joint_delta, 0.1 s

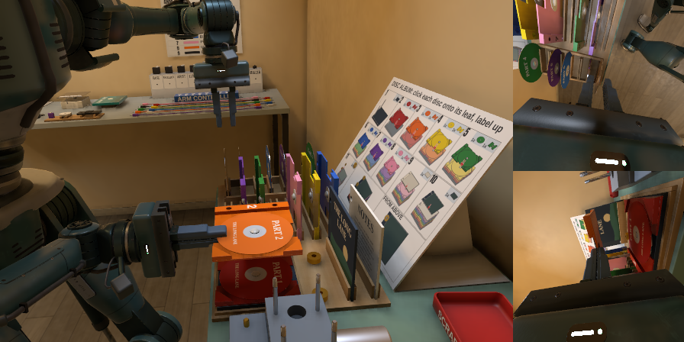R joints 35 24 -101 108 117 75 12, 387 27 105, 93 36 0, 0 1 -100, 0. L joints 69 83 -69 137 89 -90 -16, 302 299 209, 2 -3 -100, -93 -36 -1, 18. Torso joints 404. Base. Camera 603 -435 421, -28 88 -39, 96 29 -5

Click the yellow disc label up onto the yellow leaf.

R495498499486492497512501 L454584472510462559434500 B500500500
